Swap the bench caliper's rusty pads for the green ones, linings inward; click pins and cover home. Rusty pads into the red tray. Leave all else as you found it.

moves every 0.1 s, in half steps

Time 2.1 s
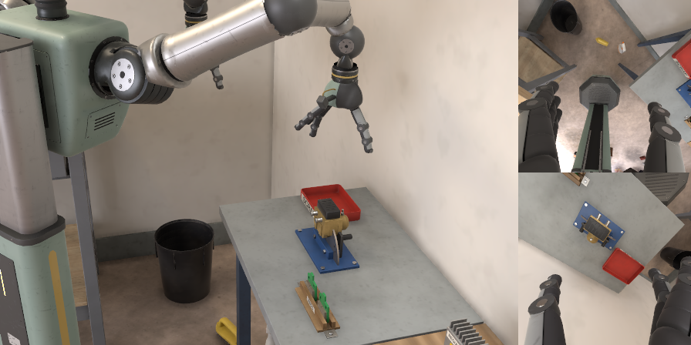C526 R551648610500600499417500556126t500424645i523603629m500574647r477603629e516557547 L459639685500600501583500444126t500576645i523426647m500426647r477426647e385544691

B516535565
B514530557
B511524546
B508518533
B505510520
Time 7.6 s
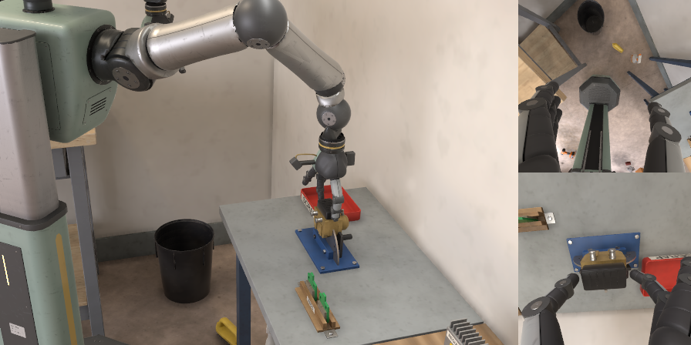C526 R545684594501600499472501596075t500453645i523603629m500545646r477603629e503565553 L428639713500600501593500462126t500576645i523426647m500426647r477426647e354544704

Rt500509500m500490500
Rt500510500m500489500
Rt500510500m500495500
Rt500507500i500499501m500488499r500499501
Rt500523495i500495504m500463489r500495504
Rt500538487i500494505m500444473r500494505
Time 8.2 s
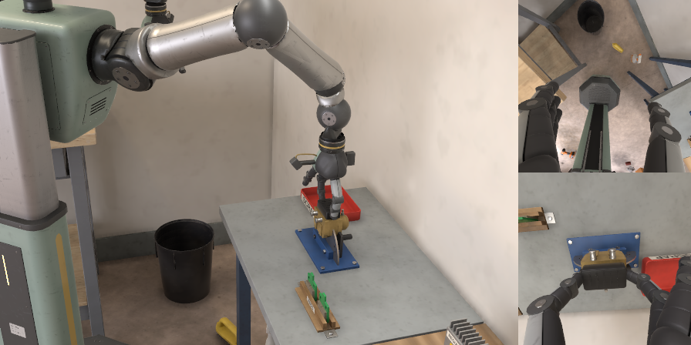C526 R545684594501600499472501596060t500460645i523600631m500537647r477600631e503565553 L428639713500600501593500462126t500576645i523426647m500426647r477426647e354544704

R497494499t500543484i500494505m500440467r500494505
R497484499t500545482i500494505m500439465r500494505
R497472499i500494505r500494505
R497460499t500543483i500493505r500493505
R491458505i500493504r500493504
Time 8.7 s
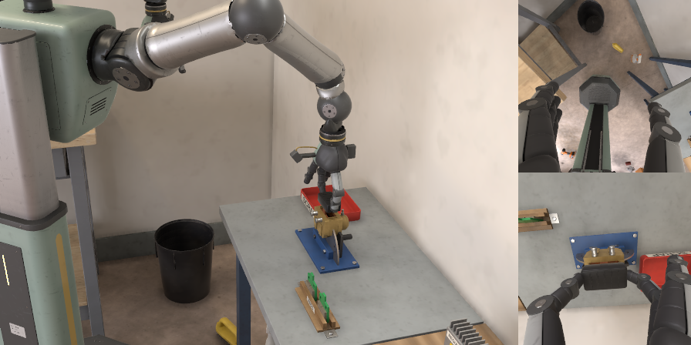C526 R545679594501600499472501596059t500461644i523591639m500537646r477591639e501563553 L428638713500600501593500462126t500576645i523426647m500426647r477426647e354544704

R486456514500498500500
R471472530i500495503r500495503
R451492551i500493504r500493504
R438514568
R433530572
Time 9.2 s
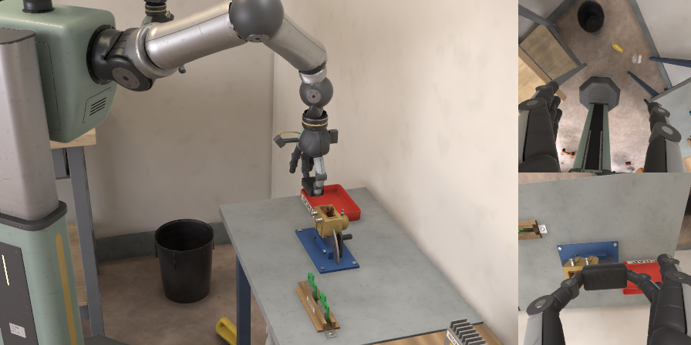C526 R534676607501600499471501596059t500461644i523582644m500537646r477581644e502562553 L428639713500600501593500462126t500576645i523426647m500426647r477426647e354544704

R437546566
R441558560
R446568556503502501500
R451574551i500498500r500498500
R454572547
